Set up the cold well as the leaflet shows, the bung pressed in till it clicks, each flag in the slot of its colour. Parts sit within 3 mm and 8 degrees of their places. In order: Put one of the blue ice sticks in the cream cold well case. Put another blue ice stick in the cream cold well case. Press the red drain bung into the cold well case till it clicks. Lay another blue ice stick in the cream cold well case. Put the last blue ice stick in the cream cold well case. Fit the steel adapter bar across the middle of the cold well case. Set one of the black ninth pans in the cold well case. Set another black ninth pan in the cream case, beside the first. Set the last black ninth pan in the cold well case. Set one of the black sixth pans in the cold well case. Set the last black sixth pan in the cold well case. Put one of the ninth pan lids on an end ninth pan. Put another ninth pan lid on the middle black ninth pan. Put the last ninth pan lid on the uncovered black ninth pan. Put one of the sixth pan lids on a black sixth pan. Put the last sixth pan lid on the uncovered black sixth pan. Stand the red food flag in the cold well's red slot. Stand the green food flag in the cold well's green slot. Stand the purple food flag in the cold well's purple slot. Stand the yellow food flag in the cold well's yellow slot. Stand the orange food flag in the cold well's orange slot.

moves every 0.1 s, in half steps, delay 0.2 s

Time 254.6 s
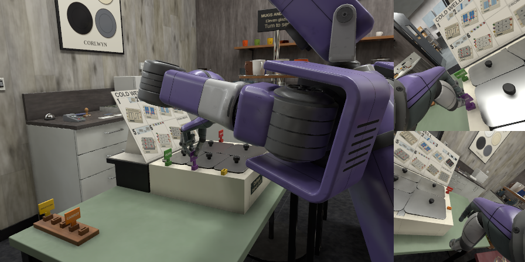C511 R593546519490599514446483582032t516515624i515580625m506544575r490540566e675522457 L492563479492600502595508468000t515463624i525451625m506447624r490457556e477504408

hold
L502504501
L502508501
L502510501
L502510501
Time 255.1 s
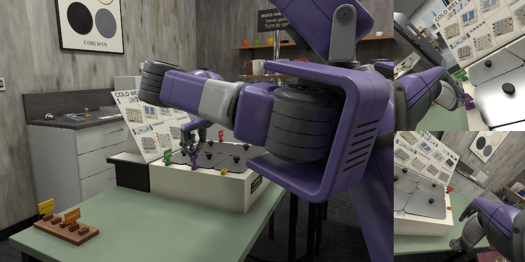C511 R593546519490599514446483582032t516515624i515580625m506544575r490540566e675522457 L492564479493600502595508468000t515463624i525451625m506447624r490457556e478505409

hold
L500502500
hold
hold
L500500500t502492498i497505498m500503499
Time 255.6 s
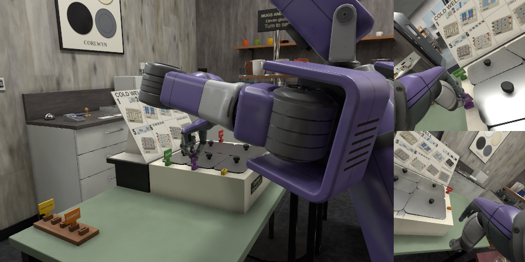C511 R593546519490599514446483582032t516515624i515580625m506544575r490540566e675522457 L493565479493600502595508468000t515463624i525451625m506447624r490457556e478505409

L500498500t501500500i500501500m500501500
Lt500501500i500499500m500499500
L500498500t500501500i500499501m500498500
L500496500t500501500i500498501m500497500
L500492500t500502500i500498500m500497500
